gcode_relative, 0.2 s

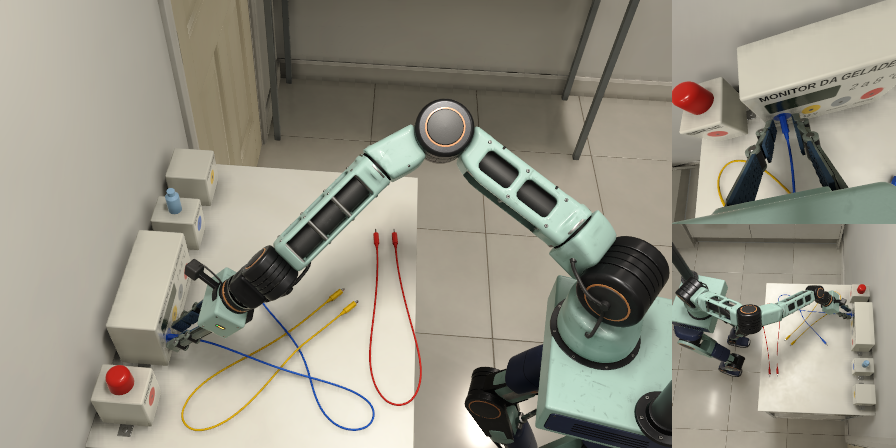R 741 152 65, 64 11 -76, 18 -98 0, 30. Base. Camera 295 728 1184, 17 -62 -77, -96 -27 1

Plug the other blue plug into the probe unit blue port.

G91 G1 X0.0 Y0.0 Z0.0 A0.0 B0.0 C0.0 S30.5
M100 (base) -0.3 -0.1 0.0
